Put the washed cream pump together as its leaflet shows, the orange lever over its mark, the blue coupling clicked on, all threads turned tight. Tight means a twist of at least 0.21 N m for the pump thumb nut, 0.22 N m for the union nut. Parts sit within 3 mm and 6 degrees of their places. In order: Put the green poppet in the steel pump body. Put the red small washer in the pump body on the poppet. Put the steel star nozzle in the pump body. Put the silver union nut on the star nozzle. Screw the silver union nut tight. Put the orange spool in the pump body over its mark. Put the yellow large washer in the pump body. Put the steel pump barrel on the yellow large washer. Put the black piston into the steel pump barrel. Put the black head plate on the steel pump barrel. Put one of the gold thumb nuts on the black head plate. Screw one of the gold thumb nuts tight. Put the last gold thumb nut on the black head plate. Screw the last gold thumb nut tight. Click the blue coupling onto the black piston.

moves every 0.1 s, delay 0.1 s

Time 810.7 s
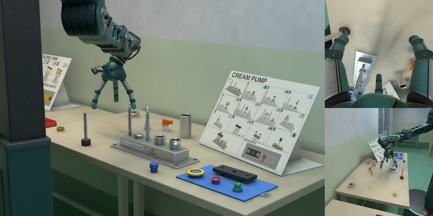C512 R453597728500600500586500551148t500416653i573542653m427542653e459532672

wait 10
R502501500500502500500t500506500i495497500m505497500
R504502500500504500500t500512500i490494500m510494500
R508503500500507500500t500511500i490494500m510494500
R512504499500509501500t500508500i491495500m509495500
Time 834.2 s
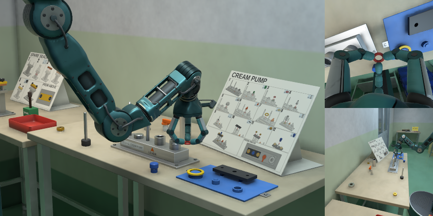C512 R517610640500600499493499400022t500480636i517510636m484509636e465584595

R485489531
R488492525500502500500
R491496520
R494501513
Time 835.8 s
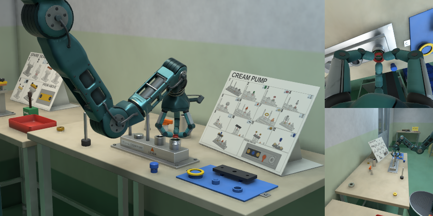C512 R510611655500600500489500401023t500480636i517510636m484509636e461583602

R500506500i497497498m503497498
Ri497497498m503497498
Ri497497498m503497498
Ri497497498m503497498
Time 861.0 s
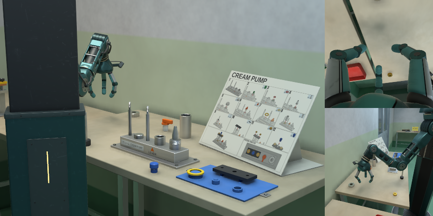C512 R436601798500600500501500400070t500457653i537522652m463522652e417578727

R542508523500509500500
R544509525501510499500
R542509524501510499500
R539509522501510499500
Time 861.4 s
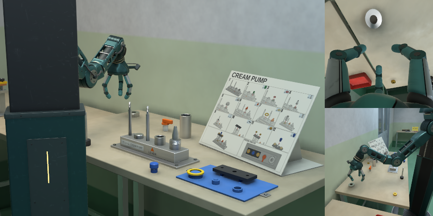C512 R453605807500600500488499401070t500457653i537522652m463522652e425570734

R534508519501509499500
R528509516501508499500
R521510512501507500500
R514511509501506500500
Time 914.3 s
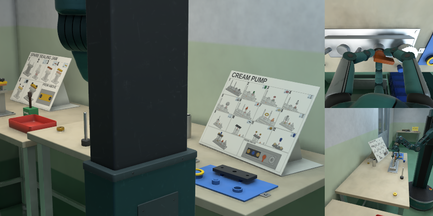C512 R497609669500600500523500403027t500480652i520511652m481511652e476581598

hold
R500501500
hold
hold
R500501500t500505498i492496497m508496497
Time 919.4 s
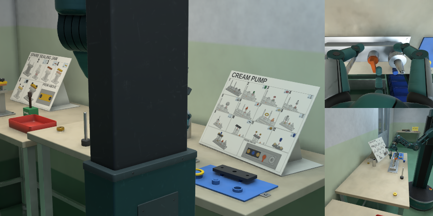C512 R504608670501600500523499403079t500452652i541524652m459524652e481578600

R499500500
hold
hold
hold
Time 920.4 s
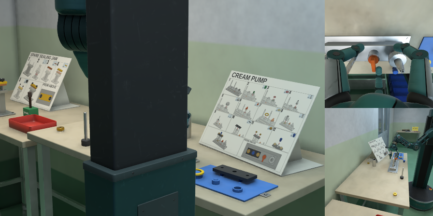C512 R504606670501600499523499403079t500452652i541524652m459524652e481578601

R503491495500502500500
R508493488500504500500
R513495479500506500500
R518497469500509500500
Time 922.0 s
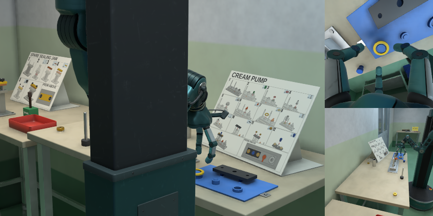C512 R524614616500600500474500403079t500452652i541524652m459524652e477595567

R500509497
R500505499
hold
hold
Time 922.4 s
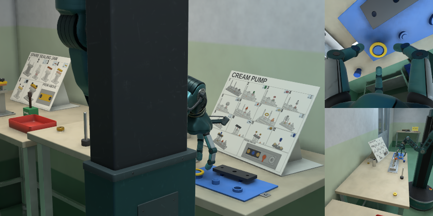C512 R524618614500600499472500404079t500452652i541524652m459524652e475596565

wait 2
R500503501501500500500t500505500i496498500m504498500
R500507502
R500513501t500505500i496498500m504498500
R500515501i496498500m504498500
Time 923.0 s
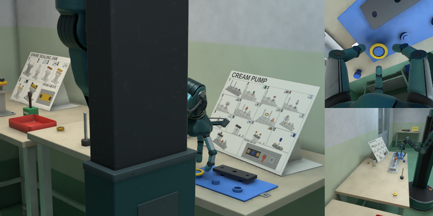C512 R524620615500600500472500404072t500456652i539522652m461522652e474597564

R500513500i498499500m502499500
R500508500t500503500i496498500m504498500
R500504500t500500501i501500500m499500500
Rt500499500m499500500
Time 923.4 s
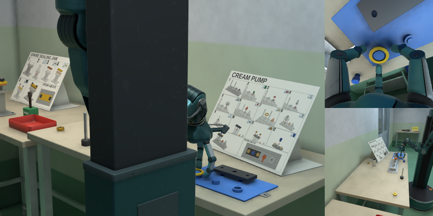C512 R524625615500600500472500404065t500459652i535520652m465520652e472597563

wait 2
Rt500503500i498499500m502499500
Rt500505500i496498500m504498500
Ri496498500m504498500
Rt500505500i496498500m504498500
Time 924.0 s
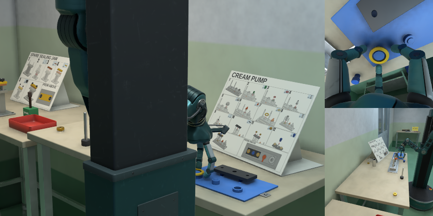C512 R524625615500600500472500404064t500460652i535520652m465520652e472597563

Rt500505500i496498500m504498500
Rt500505500i496498500m504498500
Rt500505500i496498500m504498500
Rt500505500i496498500m504498500
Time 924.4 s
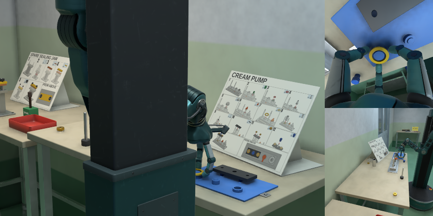C512 R524625615500600500472500404052t500467652i531518652m470517652e472597563

Rt500502500i496498500m504498500
Rt500502499i497498499m504498499
Rt500505498i492496497m508496497
Rt500507498i491495497m509495497
hold
R500496500
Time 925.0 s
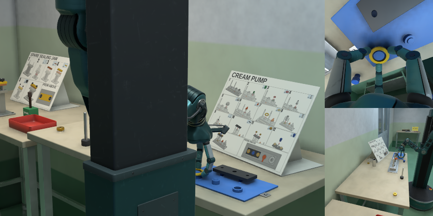C512 R524625615500600500472500404047t500469652i528516652m472516652e472597563

R500490500
R499481502500499500500
R497474506500497500500
R493468516500495500500
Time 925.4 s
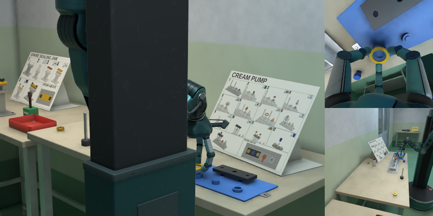C512 R524619616500600500473501404047t500470652i528516652m472516652e474597564

R490465526500494500500
R487464533500493500500
R485466537500493500500
R483467539500493501500
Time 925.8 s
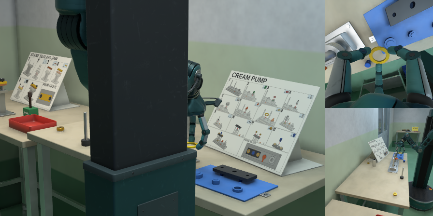C512 R519604627501600501482501402047t500470652i528516652m472516652e480593574

R483468540500493501500
R483469540500493500500
R482469540500493500500
R481469539500493500500
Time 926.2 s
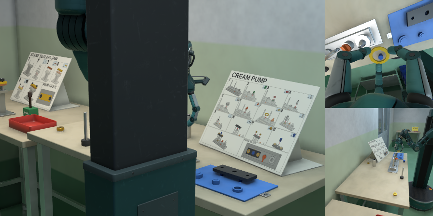C512 R512591644501600500492500400047t500470652i528516652m472516652e484584589

R480470540501493500500
R479472540501493500500
R478473540500493500500
R475476540500493500500
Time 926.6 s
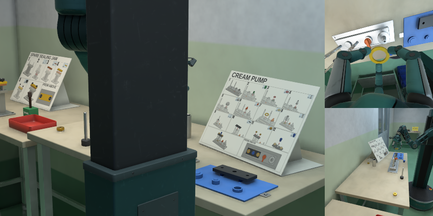C512 R503579661501600500502500400047t500470652i528516652m472516652e484574604

R473480540501493500500
R473488537501493500500
R473497534501494500500
R474508528501494500500
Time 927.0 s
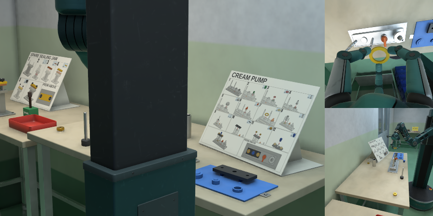C512 R492572677500600500512500401047t500470652i528516652m472516652e479563616

R476519523501495500500
R479531518501495500500
R481541514500494500500
R485546509500493500500
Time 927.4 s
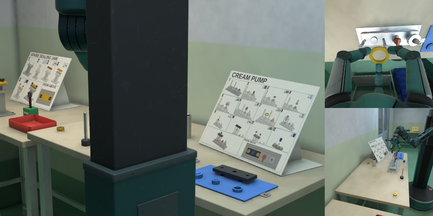C512 R482582686501600500520500402047t500470652i528516652m472516652e473562618

R490545505501494500500
R494541503501495500500
R497535501501496500500
R498526501501497501500
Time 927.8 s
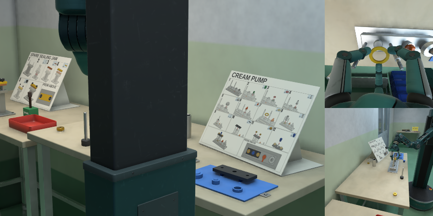C512 R478600689501600500528500404047t500470652i528516652m472516652e469569614

R499520500
R499514500500498500500
R499510500
R500505500
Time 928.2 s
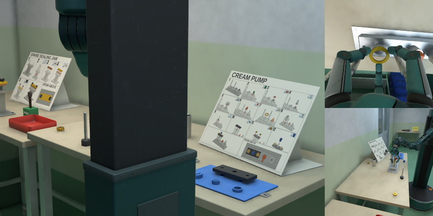C512 R478608689500600500532500405047t500470652i528516652m472516652e469572611

hold
hold
hold
hold
R499509500
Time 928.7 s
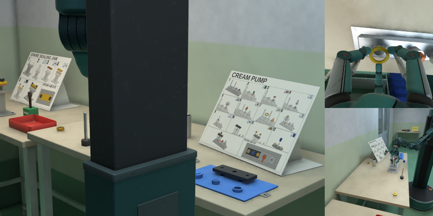C512 R478609689500600500532500405047t500470652i528516652m472516652e469572611

R499517500
R499517500
R500512500
R500508500
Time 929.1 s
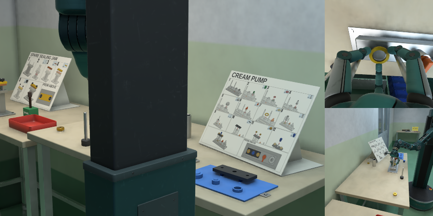C512 R478614689500600500532500405047t500470652i528516652m472516652e468573610

R500506500
R500503500
hold
hold
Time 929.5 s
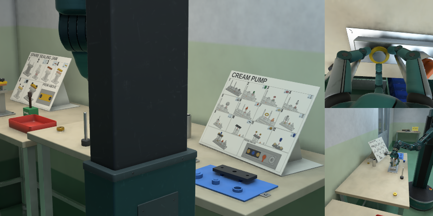C512 R478617689500600500532500405047t500469652i528516652m472516652e468574610

R500500500t500504499i494497498m506496498
R500501500t500501499i498499499m502499499
Rt500499500i501500500m499500500
R500500500t500499500i501501500m499501500
R500496500t500498500i502501500m498501500
R500491500t500498500i502501500m498501500
R500481500t500495500i504502500m496502500
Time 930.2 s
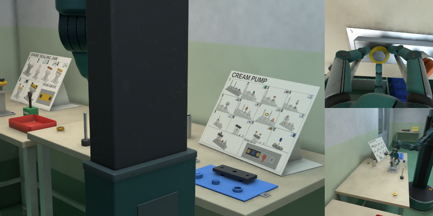C512 R478616689500600500532500405052t500467652i530518652m470517652e468574610

R500473499t500495500i502501500
R500468499
R500466500
R500466500i501500500
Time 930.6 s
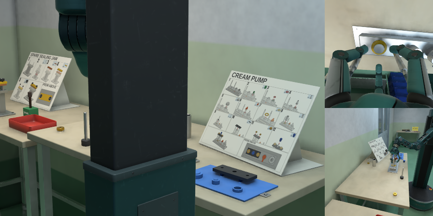C512 R478605689500600500532500405059t500462652i533519652m467519652e469572612

R500468500
R500472501
R500475501500501500500
R500476503500502500500
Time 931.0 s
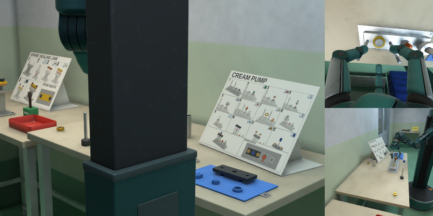C512 R478592689500600500531500405060t500462652i533519652m467519652e470567615

R499476506500503500500
R493480509
R486485510
R482489510500499500500
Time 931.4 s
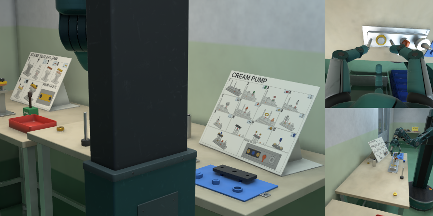C512 R476583692500600501529500404060t500462652i533519652m467519652e470561620

R483491509500498500500
R488494506500498500500
R492496503500498500500
hold
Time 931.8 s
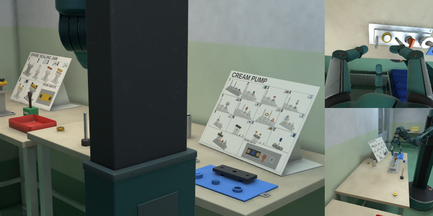C512 R470579695500600500531500405060t500462652i533519652m467519652e466557623

hold
hold
B502500497
B508500487
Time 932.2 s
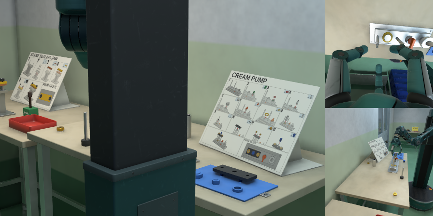C512 R469579695500600500532500405060t500462652i533519652m467519652e466557623

B517500472
R501501502 B526499456
B533498443
B538498433
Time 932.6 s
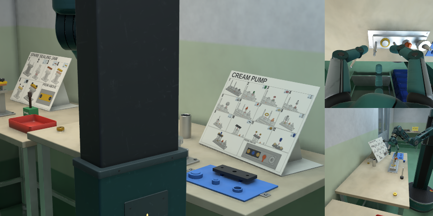C512 R479579700500600501523501403060t500462652i533519652m467519652e468557628

R501501501 B542497428
B545497424
B545497424
B543497428
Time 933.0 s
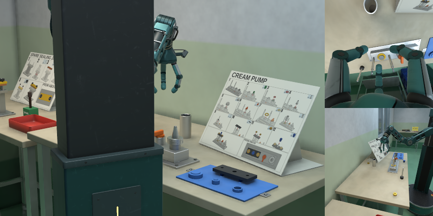C512 R503579708500600500502500400060t500462652i533519652m467519652e477557639

B539497434
B534498444
B526498456
B518499470
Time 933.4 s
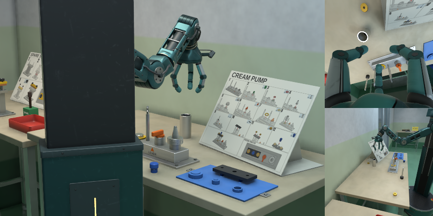C512 R525579712500600500483500401060t500462652i533519652m467519652e487557649

R499498498 B509499486
R497498499
hold
hold
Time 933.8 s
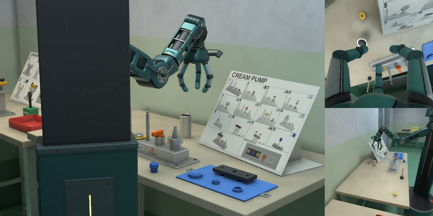C512 R529579712500600500480500402060t500462652i533519652m467519652e490557651

hold
R501501501
hold
hold
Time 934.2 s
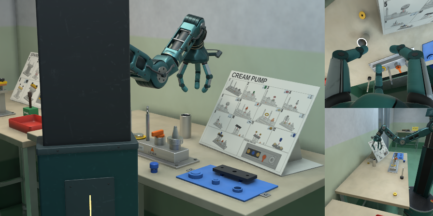C512 R529579712500600500480500402060t500462652i533519652m467519652e490557651

hold
R498502502 B500500500
R496506507
R493513513500501501500
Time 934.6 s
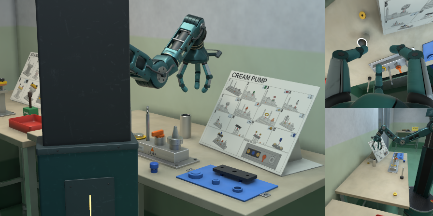C512 R529580712500600500480500402060t500462652i533519652m467519652e490557651

R490517519
R486523524500501500500
R485526527
R486527525
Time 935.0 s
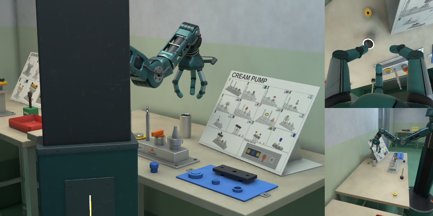C512 R524588721499600500478500402060t500462652i533519652m467519652e487557654

R489525521500499499500
R493522515500498500500
R495518510501498500500
R498513505
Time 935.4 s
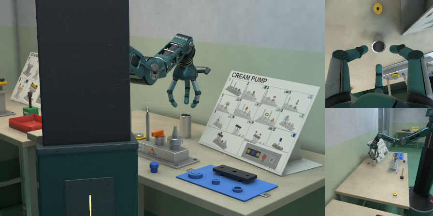C512 R520598729499600499480499402060t500462652i533519652m467519652e483555657

R498508502
R499503500
R500502499500499500500
hold
